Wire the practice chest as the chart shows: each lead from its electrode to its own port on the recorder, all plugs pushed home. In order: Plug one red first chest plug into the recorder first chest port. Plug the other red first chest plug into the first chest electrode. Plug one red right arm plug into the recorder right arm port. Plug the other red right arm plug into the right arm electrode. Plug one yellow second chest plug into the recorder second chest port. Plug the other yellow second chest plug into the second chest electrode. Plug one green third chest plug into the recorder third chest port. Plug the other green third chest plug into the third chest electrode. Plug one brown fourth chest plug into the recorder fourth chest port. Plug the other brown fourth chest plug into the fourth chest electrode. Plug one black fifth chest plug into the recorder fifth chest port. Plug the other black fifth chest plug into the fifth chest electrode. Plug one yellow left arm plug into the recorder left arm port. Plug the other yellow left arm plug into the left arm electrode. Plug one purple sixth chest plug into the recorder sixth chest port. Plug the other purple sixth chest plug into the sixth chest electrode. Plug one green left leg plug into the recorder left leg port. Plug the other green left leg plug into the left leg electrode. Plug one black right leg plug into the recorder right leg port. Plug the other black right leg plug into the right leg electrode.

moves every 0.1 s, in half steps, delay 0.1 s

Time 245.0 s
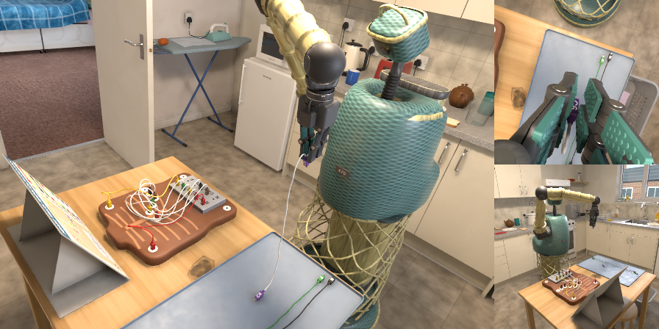C531 R549597438507600507572500431011e525526553

R476466474491500511500
R485480484493500506500
R493492492
hold
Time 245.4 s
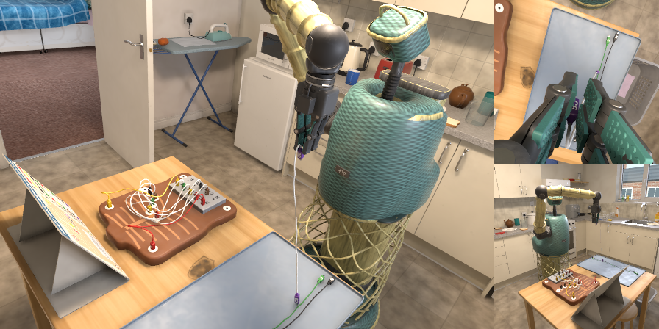C531 R547593435503600502572500431011e527525553

hold
hold
hold
hold
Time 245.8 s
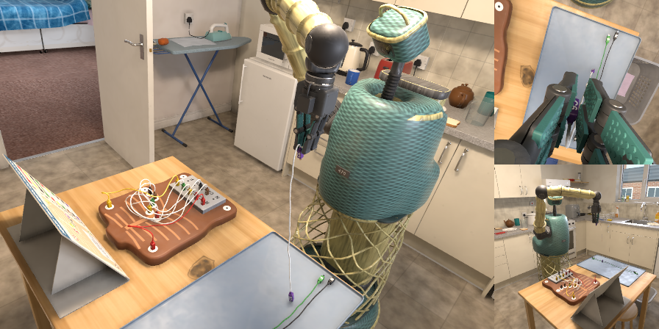C531 R547593435503600502572500431011e527525553

hold
hold
R504500499
R518498489499500502500
